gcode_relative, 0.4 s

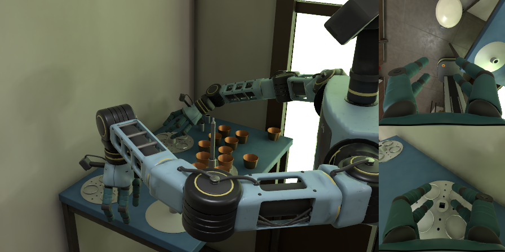R 607 -537 58, 76 32 -57, 39 -92 0, 37, tips 19 -27 131, 19 26 130, -19 26 131, -19 -26 131. L 552 149 202, 0 0 -100, 0 -100 0, 49, tips 19 33 131, 19 -32 131, -19 -32 131, -19 32 131. Base. Camera 247 927 825, 17 -88 -45, -98 -19 0

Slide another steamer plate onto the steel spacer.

T1 G91 G1 X-0.4 Y0.3 Z-12.3 A0.0 B0.0 C0.0 S42.1
T1 M100 (thumb) 0.0 -7.5 0.7
T1 M100 (index) 0.0 11.9 1.8
T1 M100 (middle) 0.0 11.7 1.8
T1 M100 (ring) 0.0 -11.7 1.8
